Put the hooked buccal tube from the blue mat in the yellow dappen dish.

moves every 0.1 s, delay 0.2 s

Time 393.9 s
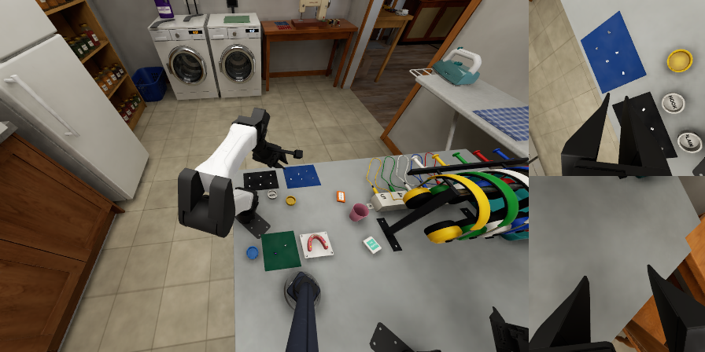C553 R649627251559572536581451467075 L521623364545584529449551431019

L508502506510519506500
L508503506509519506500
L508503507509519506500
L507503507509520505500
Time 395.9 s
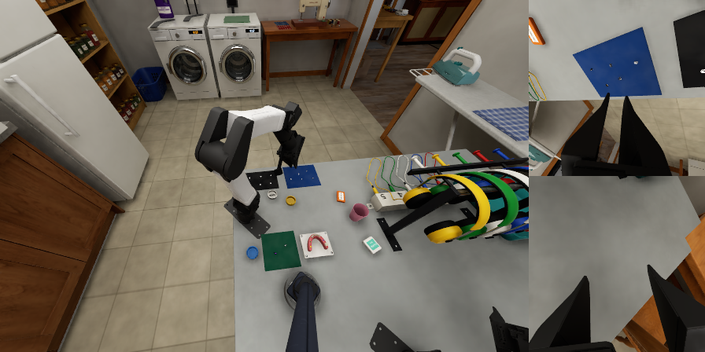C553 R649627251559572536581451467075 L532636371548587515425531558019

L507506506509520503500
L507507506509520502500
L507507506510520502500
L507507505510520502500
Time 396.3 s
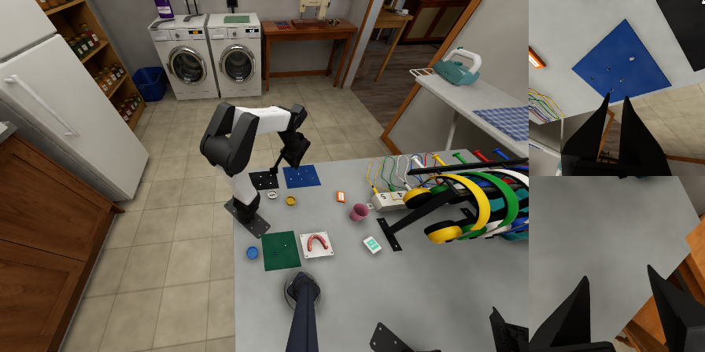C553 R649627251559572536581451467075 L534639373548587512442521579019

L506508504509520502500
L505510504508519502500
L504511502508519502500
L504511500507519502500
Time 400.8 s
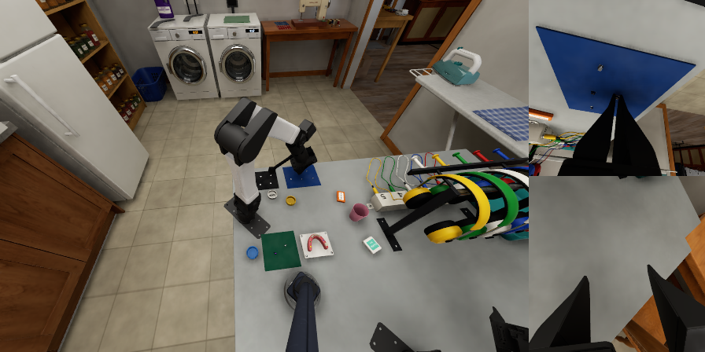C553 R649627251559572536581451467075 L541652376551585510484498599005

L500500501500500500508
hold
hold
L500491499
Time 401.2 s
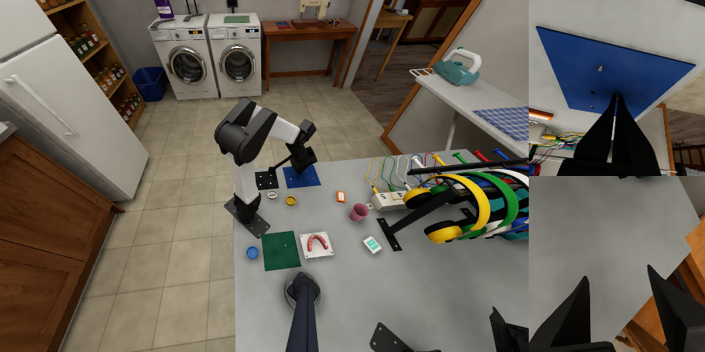C553 R649627251559572536581451467075 L541652376551585510483498599005

L500483497500499500500
L498475492500493499500
L496471486500487498500
L494474478500483498500
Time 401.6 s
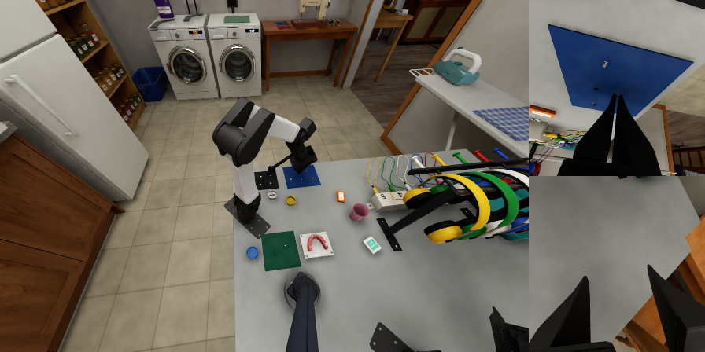C553 R649627251559572536581451467075 L540648374550586511480499598005

L491482472500482499500
L487493466499481500500
L485498463498480500500
L484502463498481500500
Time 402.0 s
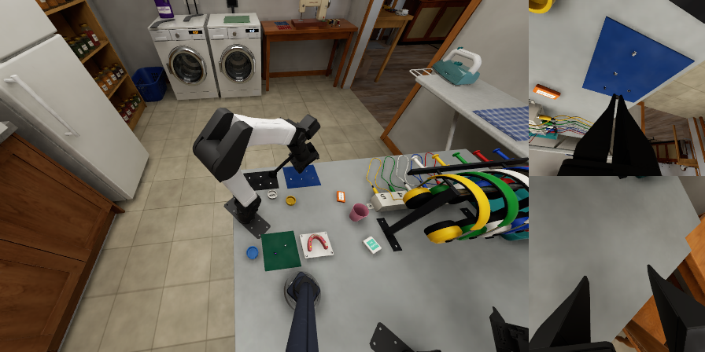C553 R649627251559572536581451467075 L538639365549584523457500590005

L485503464499481499500
L485505466499481499500
L484507467499481500500
L485510473499484500500
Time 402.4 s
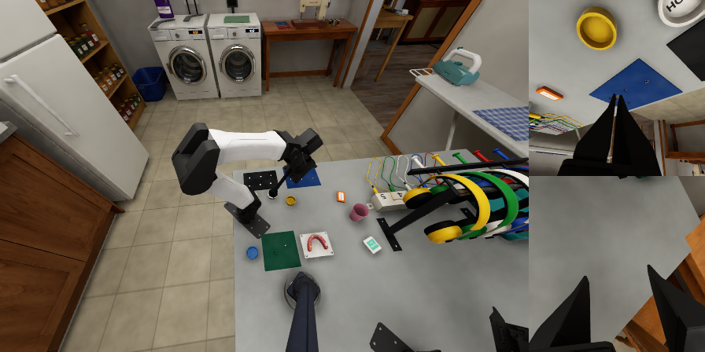C553 R649627251559572536581451467075 L533640350543584533435503576005

L488512479500488500500
L491513486500492500500
L493513492
L495509497
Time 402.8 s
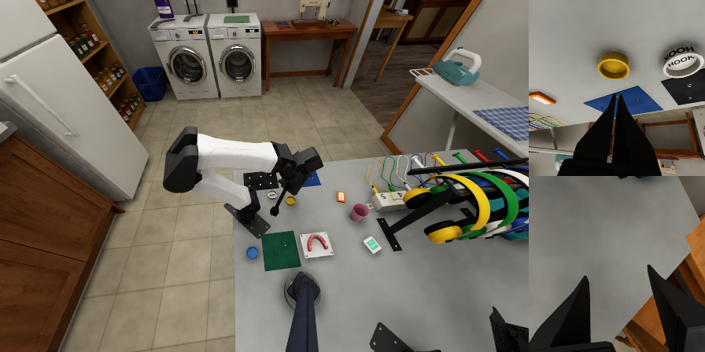C553 R649627251559572536581451467075 L529644341536585539422505562005

hold
hold
hold
L503506498
L506510496
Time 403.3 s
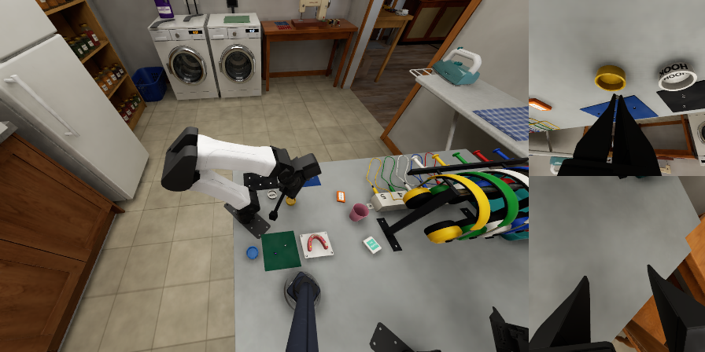C553 R649627251559572536581451467075 L528645341536585539422504562005

L506515496
L504516497
L502514498
L501510499
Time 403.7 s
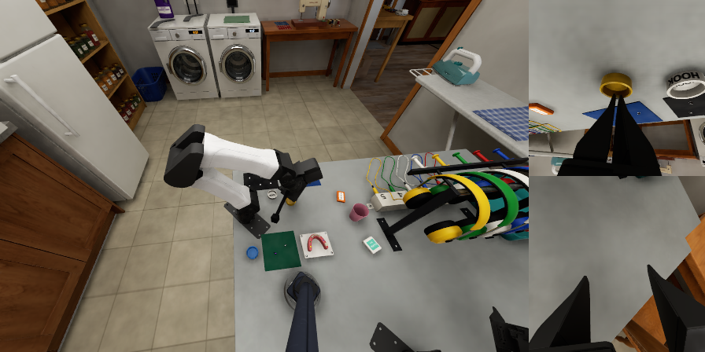C553 R649627251559572536581451467075 L530650339536585539422504562005

hold
L499503501
hold
hold
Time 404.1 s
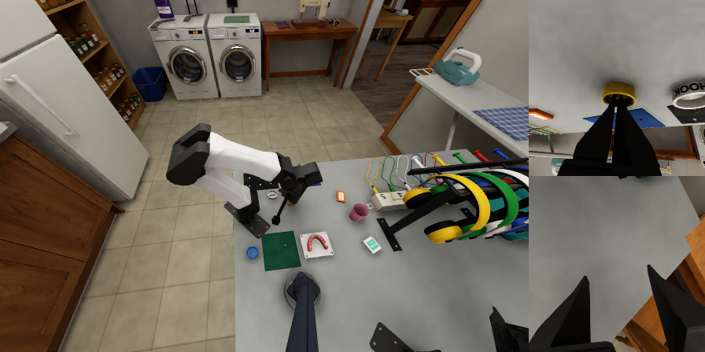C553 R649627251559572536581451467075 L530651339537584539422505562005

L499503500500500500511
L499502500
hold
L499501500
L499498500
L498493499
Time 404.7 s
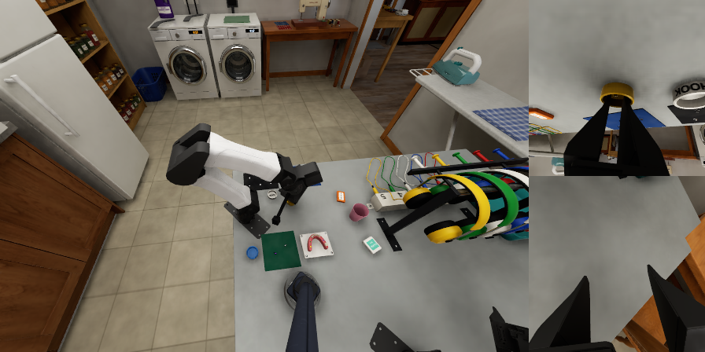C553 R649627251559572536581451467075 L531651339537584539422505562016

L498478499
L501463499
L501457499
L499462499
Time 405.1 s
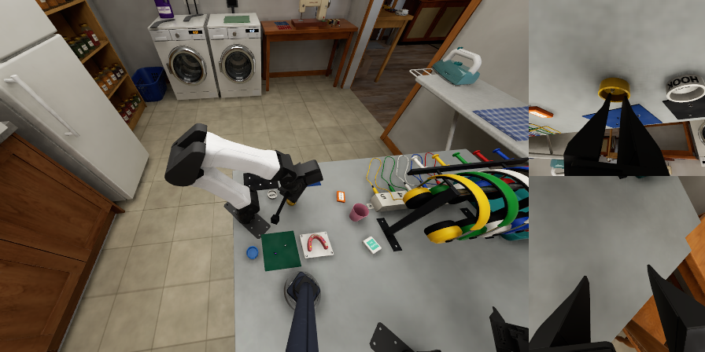C553 R649627251559572536581451467075 L530645339536585539422504562016

L497468499
L498473499
L499481499
hold
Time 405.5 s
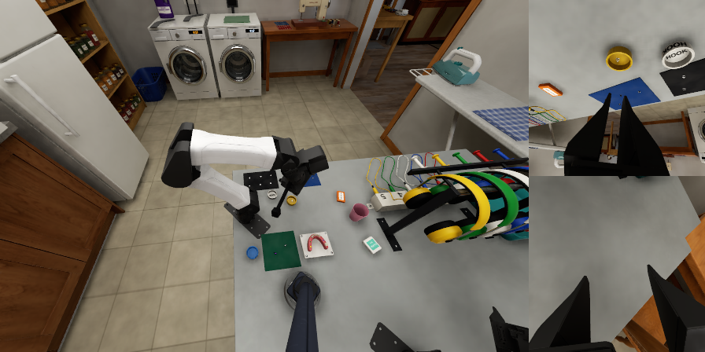C553 R649627251559572536581451467075 L529632338536585539422504563016

hold
hold
hold
hold
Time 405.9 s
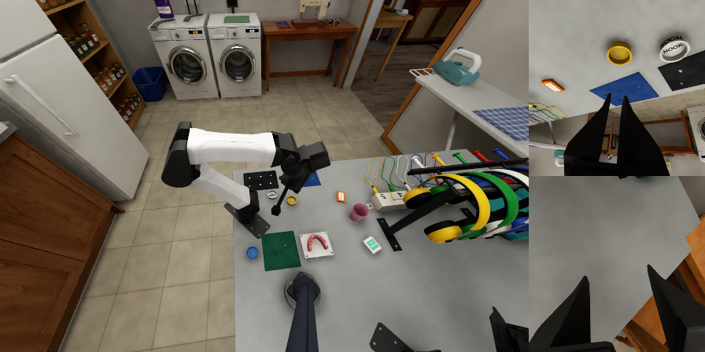C553 R649627251559572536581451467075 L529631338536585539422504563016

hold
hold
hold
hold
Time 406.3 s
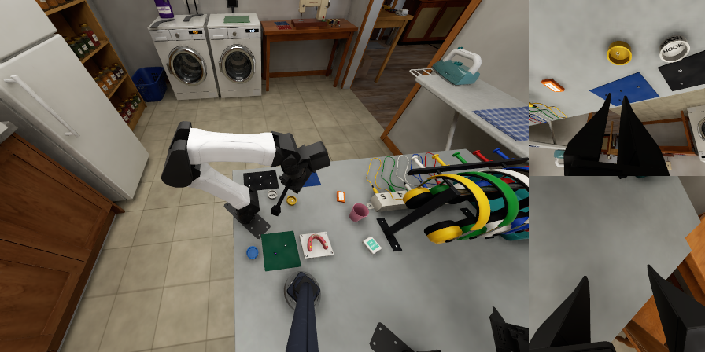C553 R649627251559572536581451467075 L529631338536585539422504563016

hold
hold
hold
hold
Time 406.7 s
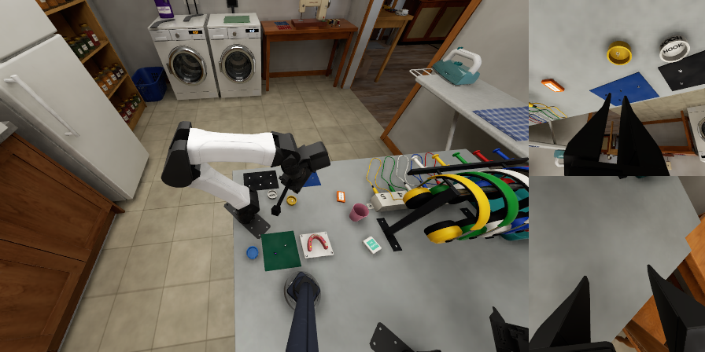C553 R649627251559572536581451467075 L529631338536585539422504563016

done
